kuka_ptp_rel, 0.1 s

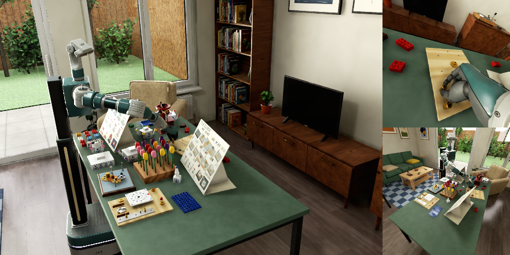R joints 82 36 -117 93 32 -45 111, 613 -78 805, 7 26 -96, 97 -22 1, 2, tips 15 35 125, 16 60 126, 7 44 68, -10 40 61, -21 40 55. Torso joints 703. Base. Camera 114 -2205 1787, 27 89 -38, 95 -30 -4

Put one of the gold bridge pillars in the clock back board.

PTP_REL {A1 0.67, A2 0.33, A3 0.14, A4 0.71, A5 0.70, A6 -0.42, A7 -0.47}
GRIP(0.0)
SET_middle({middle_x 0.0, middle_y 0.1, middle_z -1.4})
